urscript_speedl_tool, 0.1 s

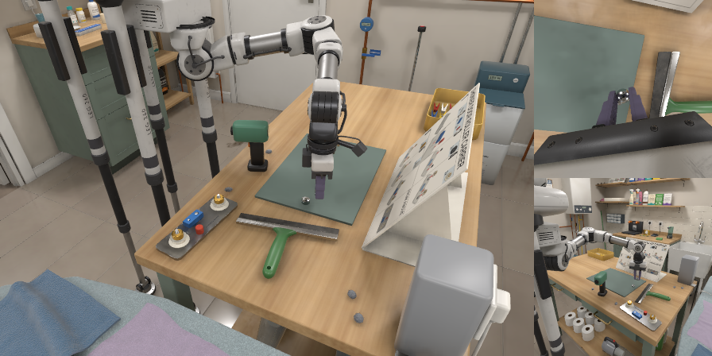R 113 565 732, 0 100 -1, -9 -1 -100, 21. Base. Camera 628, -2 58 81, 100 3 0

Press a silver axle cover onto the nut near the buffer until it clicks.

speedl(in_tool([-0.172, 0.074, -0.038, 0.00, 0.00, 0.00]), a=5)
rq_move(254)
set_base([0.000, 0.000, 0.00])
